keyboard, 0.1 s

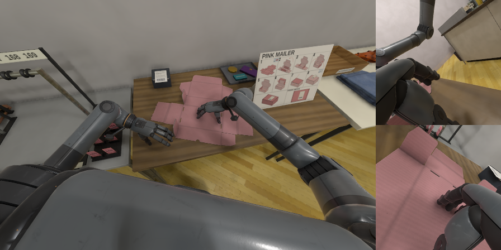R 117 575 406, -4 100 2, -94 -4 33, 96, tips 17 -15 121, 29 106 123, 6 108 124, -18 107 121. L -135 530 246, 42 90 -12, -87 44 24, 96, tips 29 6 124, 29 -106 123, 6 -110 125, -18 -108 121. Base. Head 12 58. Camera 1370, 0 85 53, 100 0 0

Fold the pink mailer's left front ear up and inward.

R> x6 L> x41 thumb 2 -29 -18 index 0 -6 -5 middle 0 -13 -8 ring -1 -11 -7
